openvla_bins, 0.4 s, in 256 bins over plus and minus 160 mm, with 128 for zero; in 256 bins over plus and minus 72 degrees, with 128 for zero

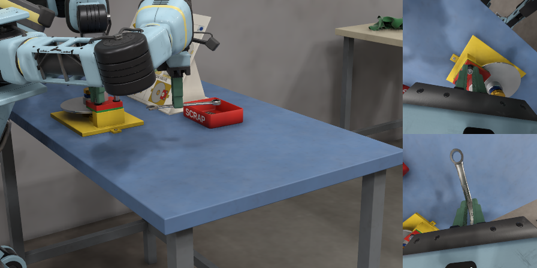R -55 -74 1525, 3 95 31, 19 30 -93, 13. L -272 -95 1744, 2 95 31, -79 -18 58, 12. Base. Camera 533, -2 -95 -31

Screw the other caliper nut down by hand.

128 128 128 128 128 128 0 129 128 128 130 207 154 0 128 128 128
